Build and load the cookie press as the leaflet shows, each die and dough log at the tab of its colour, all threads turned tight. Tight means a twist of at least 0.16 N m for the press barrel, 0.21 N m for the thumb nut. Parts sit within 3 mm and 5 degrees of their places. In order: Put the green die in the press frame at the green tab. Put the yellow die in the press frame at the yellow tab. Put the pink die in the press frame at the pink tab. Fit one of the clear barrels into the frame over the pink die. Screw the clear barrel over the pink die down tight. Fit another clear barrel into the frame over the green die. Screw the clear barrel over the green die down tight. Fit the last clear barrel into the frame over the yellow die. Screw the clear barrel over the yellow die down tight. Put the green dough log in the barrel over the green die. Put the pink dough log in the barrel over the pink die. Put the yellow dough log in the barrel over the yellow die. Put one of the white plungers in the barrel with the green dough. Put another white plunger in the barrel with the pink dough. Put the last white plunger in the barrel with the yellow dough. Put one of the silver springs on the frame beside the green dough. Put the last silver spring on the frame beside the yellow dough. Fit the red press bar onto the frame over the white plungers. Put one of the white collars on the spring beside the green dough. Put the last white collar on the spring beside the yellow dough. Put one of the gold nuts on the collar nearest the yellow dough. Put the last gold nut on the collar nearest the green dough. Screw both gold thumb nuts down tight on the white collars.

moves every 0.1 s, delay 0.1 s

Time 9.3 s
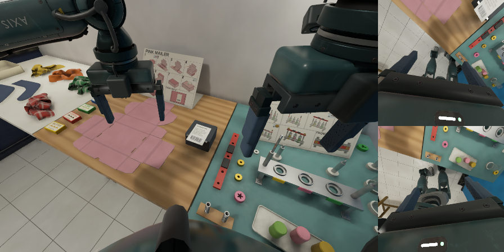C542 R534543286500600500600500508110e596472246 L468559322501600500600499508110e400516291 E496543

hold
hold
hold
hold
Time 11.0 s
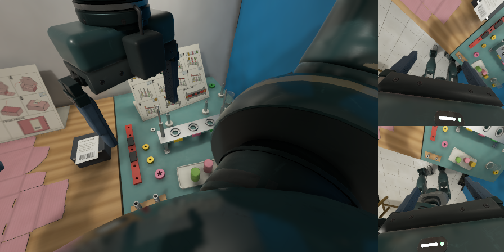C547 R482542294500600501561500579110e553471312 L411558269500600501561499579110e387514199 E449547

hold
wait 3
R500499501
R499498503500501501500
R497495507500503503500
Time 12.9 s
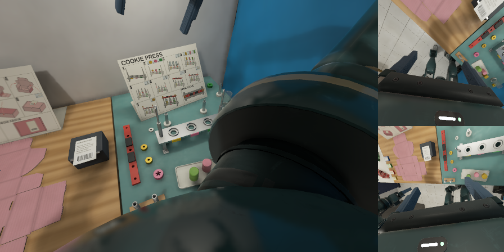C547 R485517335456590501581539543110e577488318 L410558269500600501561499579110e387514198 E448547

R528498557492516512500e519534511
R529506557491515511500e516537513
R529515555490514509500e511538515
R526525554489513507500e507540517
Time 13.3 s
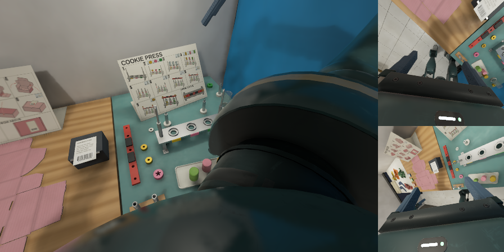C547 R496517360441581500580558518110e585503323 L410557269500600501561499579110e387514198 E448547

R522533550488512506500e502538518
R516540546488511504500e497537519
R510546541488509501500e491535521
R503550536487507499500e485533523
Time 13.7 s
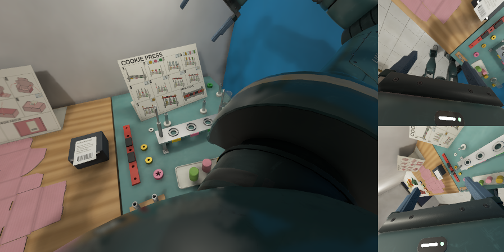C547 R504532381434575496575566493110e586521331 L410558269500600501561499579110e387514198 E448547

R497552531488505497500e481529523
R491551526489503495500e477524522
R487549522491502493500e474520522
R484546518492501491500e472516520 Le501499500
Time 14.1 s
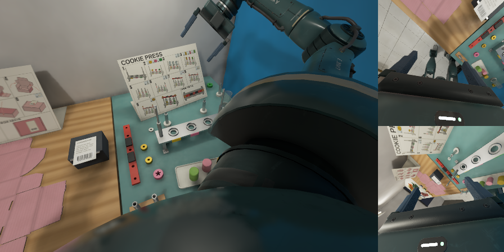C547 R502554394438577486577559477110e578533341 L410557269500600501561499579110e387514198 E448547

R483540515494501490500e470511520
R482535513496500488500e467505518 Le500500499
R483531512497499487500e468500516
R486522512499499487500e468496514 Le500500500
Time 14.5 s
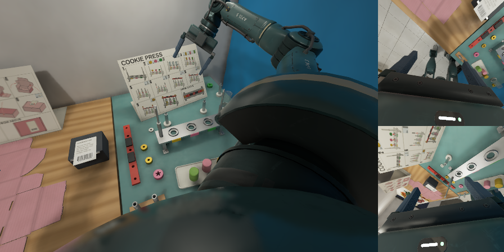C547 R494571401450584480586544472110e564539349 L410558269500600501561499579110e387514198 E448547

R489516511501499486500e470493511 Le500501500
R492509512503500486500e471491509
R494504513504500486500e473489506
R497499514505500487500e475487505
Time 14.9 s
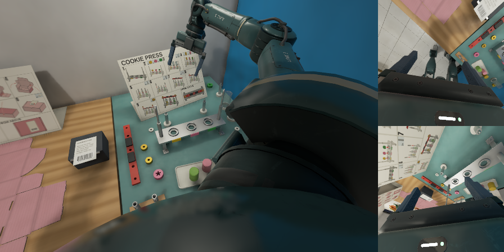C547 R490577406469593481593526474110e551536354 L410558269500600501561499579110e387514198 E448547

R499494514506501488500e479486503
R501490513506501489500e481484502
R502488512506501490500e483486501
R503487512506502491500e485486500
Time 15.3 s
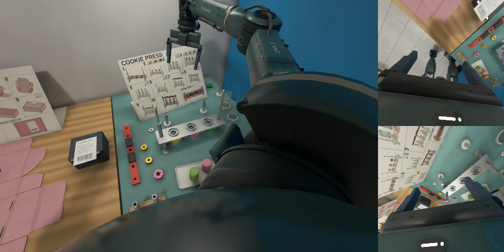C547 R489574412486598490596511474110e540530356 L410558269500600501561499579110e387514198 E448547

R504487510505502492500e487487499
R504487509504502493500e489490498
R503489507504501495500e492492499
R502492505503501496500e495493498
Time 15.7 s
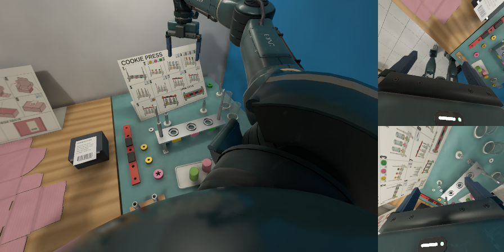C547 R491568416497600497596502472110e534524356 L410557269500600501561499579110e387514198 E448547

R502494503
R501497502501500499500
hold
hold
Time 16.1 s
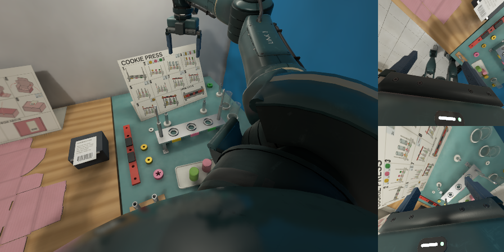C547 R491566418500600500596500471110e533522356 L410557269500600501561499579110e387514198 E448547

hold
R500502499 L500502500
R500509499e500508500 L500509500e500509500
R500517500e499518500 L500517500e500518500
R500523501e499523500 L500523500e500523500
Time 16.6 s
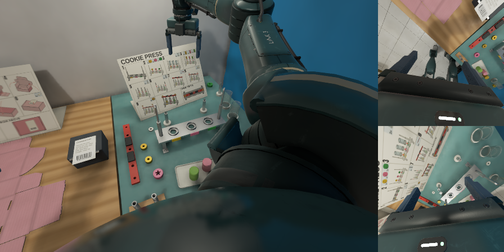C547 R491566417500600500596500471110e533521356 L410558269500600501561499579110e387513198 E448547

R500526500e501524500 L500525500e499524500
R500525500e501524500 L500526500e499524500
R500521500e500521500 L500521500e500521500
R500516500e498519500 L500515500e501519500
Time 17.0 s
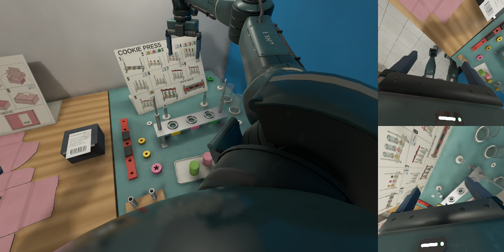C547 R491567417500600500596500471110e533521356 L410559269500600501561499579110e387514198 E448547

R500507500 L500507500
hold
hold
L500501500
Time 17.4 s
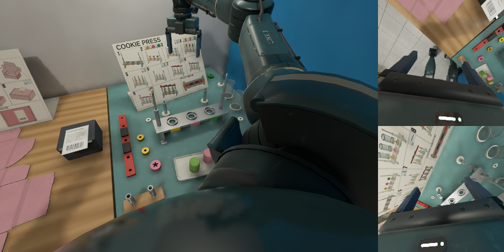C547 R491566417500600500596500471110e533522356 L410557269500600501561499579110e387514198 E448547

hold
L499500499500499500500
L492499492500489500500
L483498483500476500500
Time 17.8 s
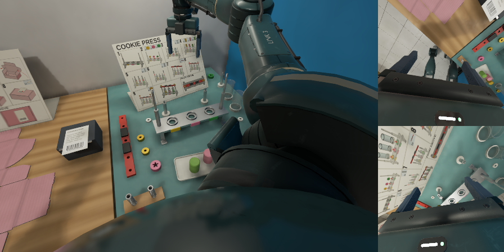C547 R491566417500600500596500471110e533522355 L410557268500600501559499581110e387514198 E448547

L475497474500465500500
L471497470500459500500
L469497469500457500500e502499463
L469498468500457500500
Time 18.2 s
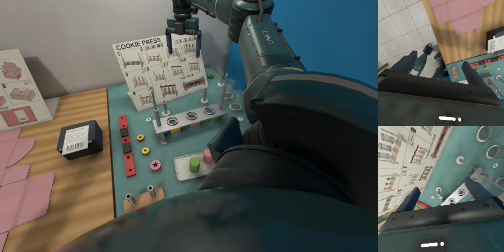C547 R491566417500600500596500471110e533522356 L399556257500600501508499600110e386515186 E448547

L470497469500457500500
L469497468500456500500
L469497468499456500500
L469498469499457500500
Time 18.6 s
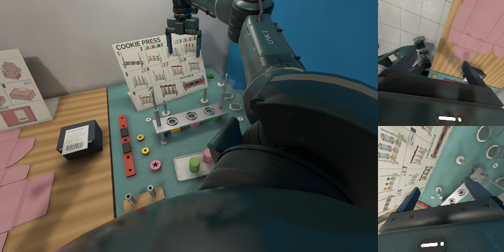C547 R491566417500600500596500471110e533522355 L385555242500600501445499583110e388516170 E448547

L469498470500457500500e507503476
L470498470500458500500e508502477
L475497474500464500500
L481498480499473500500
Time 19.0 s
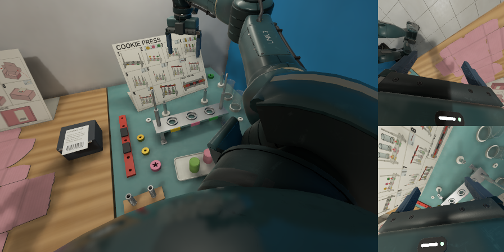C547 R491566417500600500596500471110e533522356 L372554229501600502406500534110e391518160 E448547

L489499489499485501500
hold
L500500500500500500500
hold
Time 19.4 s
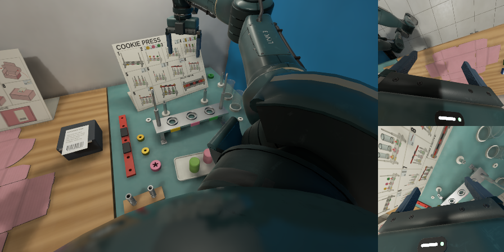C547 R491566417500600500596500471110e533522355 L368553225500600501401500515110e392519157 E448547

L500500500500500500500
B499497500
B499491500
L501500501 B499484500
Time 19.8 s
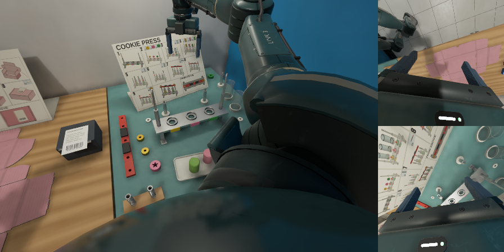C547 R492566418500600500596500471110e533522355 L368554225500600501401500515110e392519157 E448547

B499477500
B498472501
B498469501
B498467501
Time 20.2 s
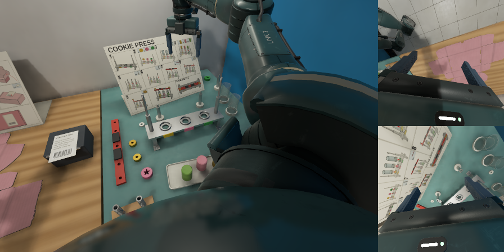C547 R491566417500600500596500471110e532522354 L368554225500600501401500515110e391519156 E448547

B498467500
B498468500
B498470501
B498474501
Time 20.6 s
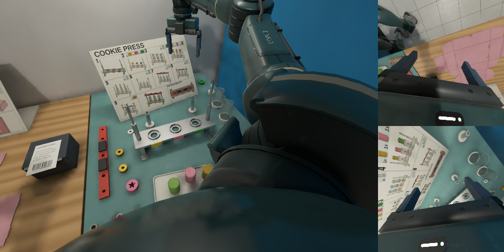C547 R491566417500600500596500471110e532522354 L368553225500600501401500515110e391519155 E448547

B498479500
B499485500
B500492500
hold
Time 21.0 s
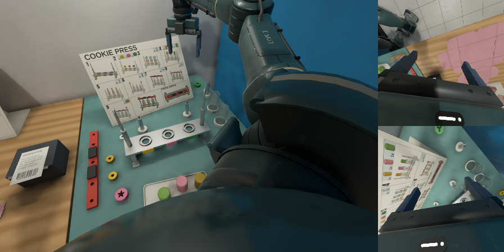C547 R491566417500600500596500471110e532522355 L368553225500600501401500515110e392519156 E448547

hold
hold
hold
hold
R506508511505495501460
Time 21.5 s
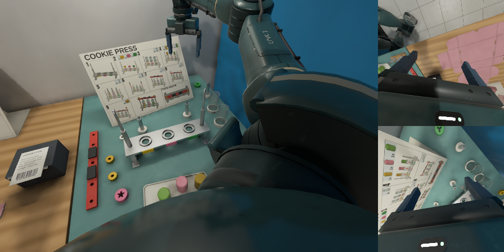C547 R491566417500600500596500471110e533522355 L368553225500600501401500515110e392519157 E448547

R512517522511490502460
R518523531515487503460
R520526535517486503460
R520527536518485501465
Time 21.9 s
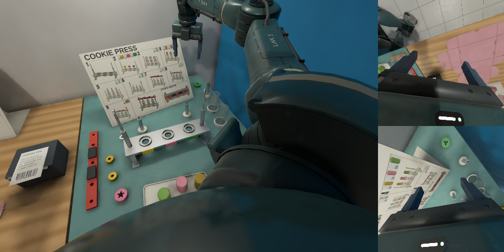C547 R496572426496599514599506484087e539525356 L368553225500600501401500515110e392519157 E448547

R519528535519485500500
R517532532519485500500
R516535528520486499500
R513538524520486497500
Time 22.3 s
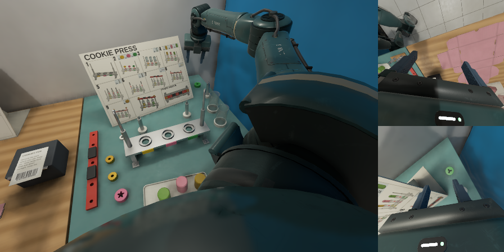C547 R503585441489592539599508509052e548532355 L368553225500600501401500515110e392519157 E448547

R510540519519487497500
R507543513512493498500
R505544507
R502538504501499500500
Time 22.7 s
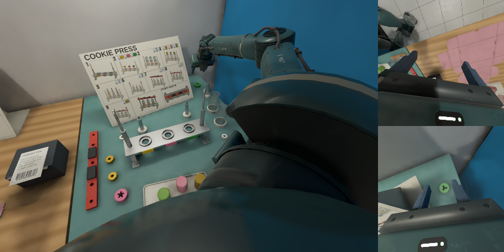C547 R508602449484580558597501526052e552539354 L368553225500600501401500515110e392519157 E448547

R501528502
R501515500
hold
R500500500
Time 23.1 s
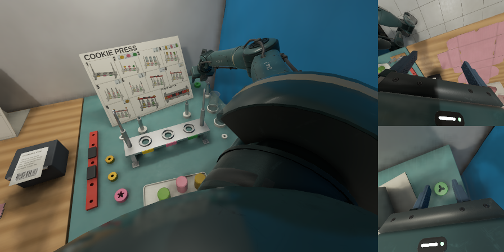C547 R508615450483579559596501527052e548544355 L368553225500600501401500515110e392519157 E448547

hold
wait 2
R497505499
R496511499
R497512499
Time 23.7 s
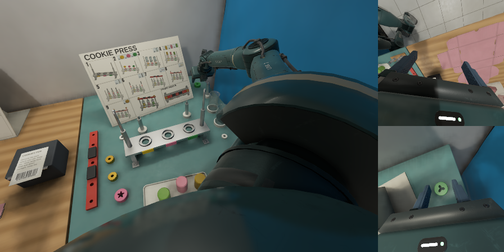C547 R508616450483579559596501527052e547545355 L368553225500600501401500515110e392519157 E448547

R499509500
R500505500
R500502500
hold
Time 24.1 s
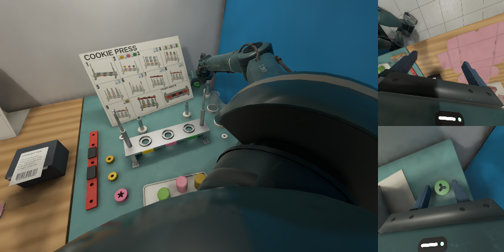C547 R507620450483579558596501527052e545547355 L368553225500600501401500515110e392519157 E448547

hold
R500500500500500500479
hold
hold
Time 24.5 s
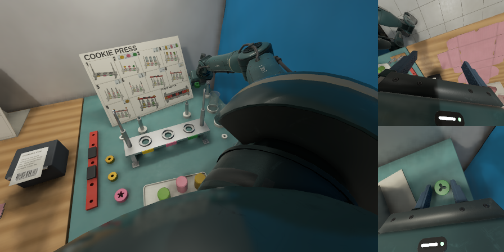C547 R507620450483579558596501527042e545547355 L368553225500600501401500515110e392519157 E448547

hold
hold
hold
R500500500500500500494
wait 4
R500483500e506489500
R501465500e513479499
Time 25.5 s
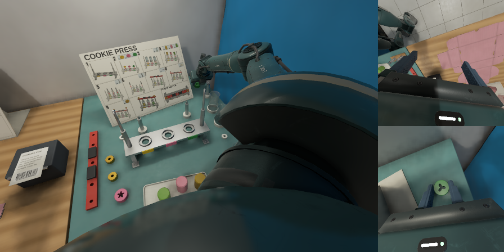C547 R507620450483579558596501527035e545547355 L368553225500600501401500515110e392519157 E448547

R505453499497501499500
R508449498494501498500
R505448495492500498500
R498449490492500499500
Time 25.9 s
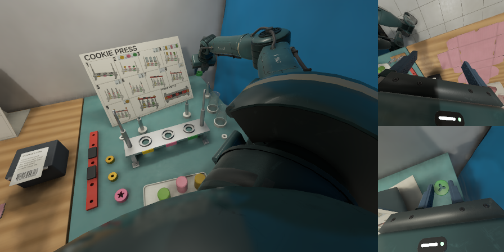C547 R510599450485583554597500526035e551538354 L368554225500600501401500515110e392519157 E448547

R488455482493500499500
R479462474493500498500
R471475467492500498500
R466487463492500498500
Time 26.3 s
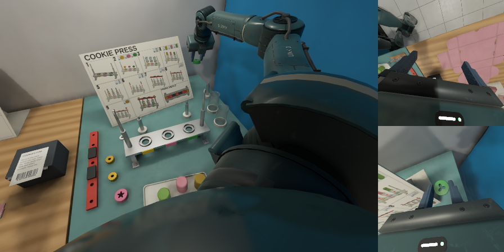C547 R504580440487588545596501526035e553532353 L368554225500600501401500515110e392519157 E448547

R463496462493500498500
R461499462493500498500e489493502
R459501462492500498500e483491503
R459500462492500498500e479492504
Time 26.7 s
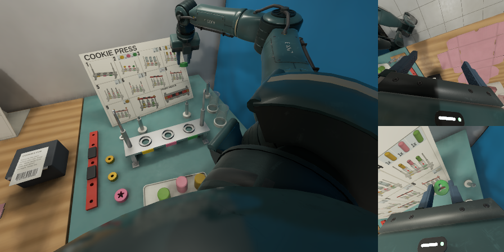C547 R488577423490593535596500526035e551529354 L368554225500600501401500515110e392519157 E448547

R459500461493500499500e477493505
R459500462493500499500e477493503
R459501461493500498500
R459501462492500498500
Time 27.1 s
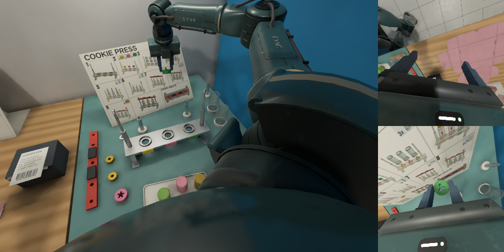C547 R470578406493597525597500526035e541525355 L368553225500600501401500515110e392519157 E448547

R459500462492500499500
R460499462493500499500
R460500461493500498500
R459500461493500498500e463493495
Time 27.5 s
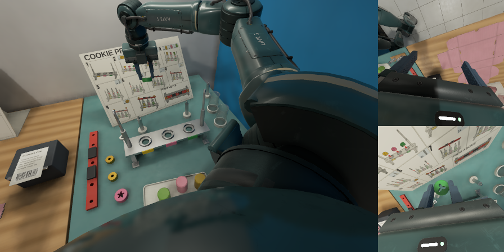C547 R452578389496599514597500526035e528524356 L368554225500600501401500515110e392519157 E448547

R459501462493500499500e462496494
R461502463493500499500e464501493
R469506469494500499500e470502493
R477508478496500499500
